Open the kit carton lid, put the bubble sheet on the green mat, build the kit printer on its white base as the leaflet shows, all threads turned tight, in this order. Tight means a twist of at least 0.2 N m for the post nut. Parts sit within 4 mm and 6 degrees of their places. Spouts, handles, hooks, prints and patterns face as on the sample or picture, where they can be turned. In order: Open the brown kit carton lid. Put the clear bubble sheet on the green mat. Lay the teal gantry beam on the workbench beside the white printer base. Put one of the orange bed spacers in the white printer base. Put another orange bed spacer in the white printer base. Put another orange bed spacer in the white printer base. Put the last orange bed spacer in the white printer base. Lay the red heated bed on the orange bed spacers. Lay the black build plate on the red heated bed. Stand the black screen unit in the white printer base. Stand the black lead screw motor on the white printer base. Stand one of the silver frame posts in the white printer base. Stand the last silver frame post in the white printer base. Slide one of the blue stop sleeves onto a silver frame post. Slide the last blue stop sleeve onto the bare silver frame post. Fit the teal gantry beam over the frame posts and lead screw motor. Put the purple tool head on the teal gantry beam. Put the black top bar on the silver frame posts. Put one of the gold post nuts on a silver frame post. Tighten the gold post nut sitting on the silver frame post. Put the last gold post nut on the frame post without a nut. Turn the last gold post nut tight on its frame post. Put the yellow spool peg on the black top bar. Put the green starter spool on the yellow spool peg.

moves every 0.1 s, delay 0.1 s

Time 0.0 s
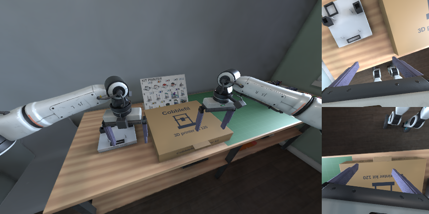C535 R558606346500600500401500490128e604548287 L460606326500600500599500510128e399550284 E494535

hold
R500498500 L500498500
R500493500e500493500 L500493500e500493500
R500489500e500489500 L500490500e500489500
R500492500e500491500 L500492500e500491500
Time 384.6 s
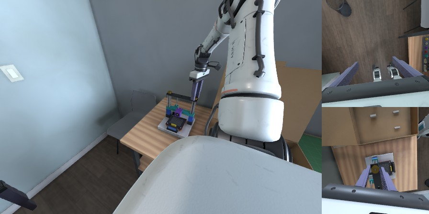C535 R549589396500600500426500432038e543490329 L394607257500600500550500587128e392550182 E440534

R500500500500487500500
R500500500500476500480
R500500500500483500500
hold
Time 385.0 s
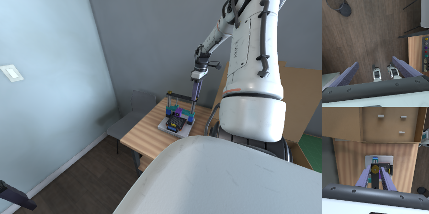C535 R549589396500600500443500418038e546490328 L394607257500600500550500587128e392550182 E440534

hold
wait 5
R499500500500501500500
R499500500500502500500
hold
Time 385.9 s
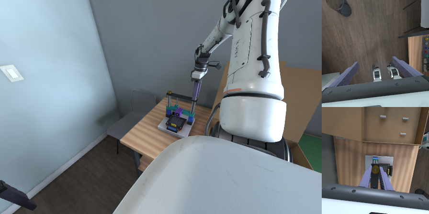C535 R549589396501600500443500418027e546490328 L394607257500600500550500587128e392550182 E440534

R500500500500503501500
hold
R500500500500502500500
R500500500500502500500
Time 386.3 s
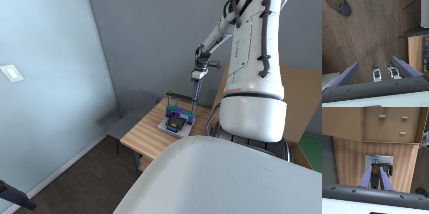C535 R549589396500600500442500419027e546490328 L394607257500600500550500587128e392550182 E440534

hold
R500500500500500500500
hold
hold
hold
hold
R500500500500500500511
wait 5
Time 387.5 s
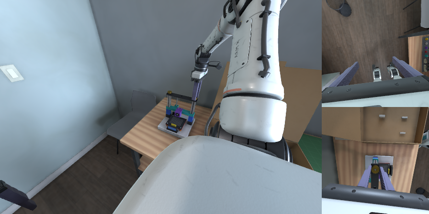C535 R549589396500600500442500419038e546490328 L394607257500600500550500587128e392550182 E440534

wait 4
R500496500
R500492500
R502483500
R506477499500499500496
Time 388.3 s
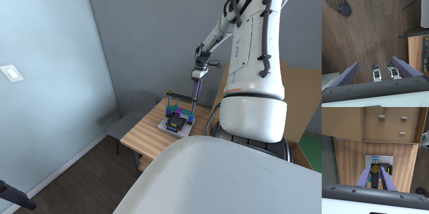C535 R549588396500600500442500419038e546489328 L394607257500600500550500587128e392550182 E440534

R520482495500497500500
R536491491500495500500
R544499487500494500500
R546505483500493500500
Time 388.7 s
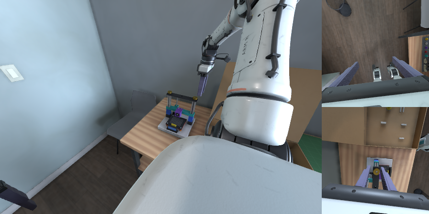C535 R558580394500600500445500416035e551487324 L394607257500600500550500587128e392550182 E440534

R544510480500493500500
R543512478499493499500
R542513476499493499500
R541515475500492499500
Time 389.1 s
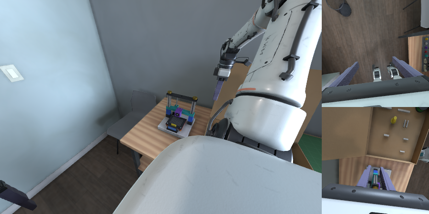C535 R580585384499600500456500410034e564488316 L394607257500600500550500587128e392550182 E440534

R539516474500492499500
R537517472500492499500
R536519471500492500500
R534520470500492500500
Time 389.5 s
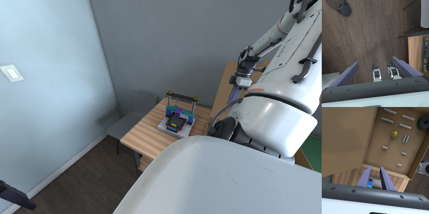C535 R595591374500600500466500406034e571490311 L394607257500600500550500587128e392550182 E440534

R533522469500492499500
R531522469500492499500e520509482
R529524468499492499500e520511482
R528525468499492499500e517511485
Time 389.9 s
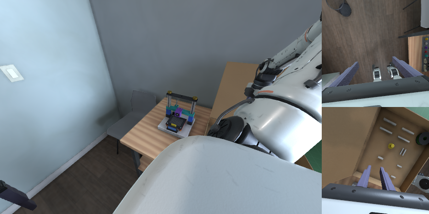C535 R610601360499600501478500402034e581493303 L394607257500600500550500587128e392550182 E440534

R526527468500493500500e511508492
R524529468500493500500e506507500
R521532469500493499500e505509504
R519534470500493499500e510514500
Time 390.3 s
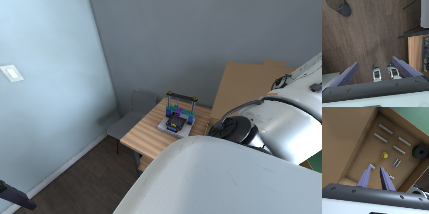C535 R621613345499600500490500401034e586498299 L394607257500600500550500587128e392550182 E440534

R515536475500494499500e515519497
R511537481499494499500
R506529489499496500500
R502518496500498500500
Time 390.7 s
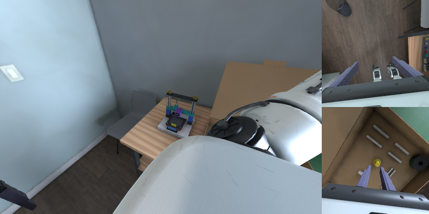C535 R628631334500600500500500400034e593508298 L394607257500600500550500587128e392550182 E440534

R501508499500499499500
hold
hold
R500500500
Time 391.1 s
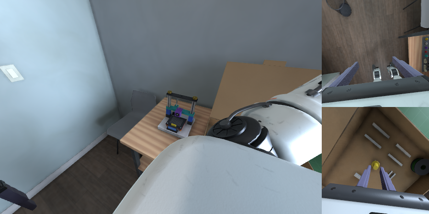C535 R628634333500600500502500400034e594509299 L394607257500600500550500587128e392550182 E440534

hold
R500504500
R501509499
R501514499
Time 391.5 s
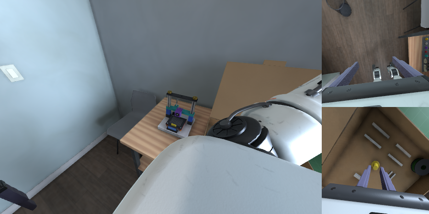C535 R629635333500600500502500400034e594510299 L394607257500600500550500587128e392550183 E440534

R500517500
R500515500
R500511501
hold
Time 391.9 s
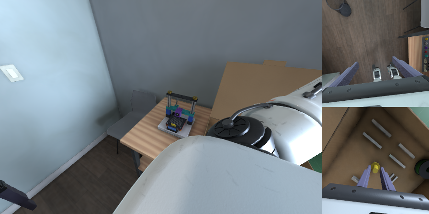C535 R629642333500600500502500400034e596514300 L394607257500600500550500587128e392550182 E440534

R500501500
R500500500500500500475
hold
hold
hold
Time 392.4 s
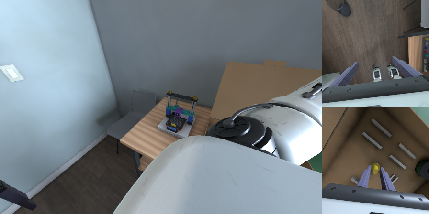C535 R629643333500600500502500400024e596515301 L394607257500600500550500587128e392550182 E440534

hold
hold
R500497500
R500492500
R500480500500499500500
